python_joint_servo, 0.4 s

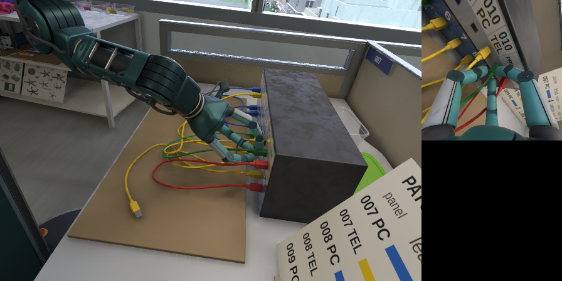R joints 66 9 80 45 -77 13, 389 -389 115, 61 -56 -56, -38 -82 42, 19, tips 0 -18 152, 15 9 153, -15 9 152. Torso joints 762. Base. Camera 35 -687 442, 52 64 -57, 81 -59 7
arm.servo_j([1.154, 0.150, 1.396, 0.789, -1.352, 0.232])
arm.gripper.move(0.019)
arm.move_thumb(0.000, -0.018, 0.152)
arm.move_index(0.015, 0.009, 0.153)
arm.move_middle(-0.015, 0.009, 0.152)
torso.move(0.762)
base.move(0.000, 0.000, 0.000)

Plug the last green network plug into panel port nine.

arm.servo_j([1.159, 0.136, 1.419, 0.788, -1.362, 0.236])
arm.gripper.move(0.024)
arm.move_thumb(0.000, -0.020, 0.152)
arm.move_index(0.018, 0.010, 0.153)
arm.move_middle(-0.020, 0.011, 0.153)
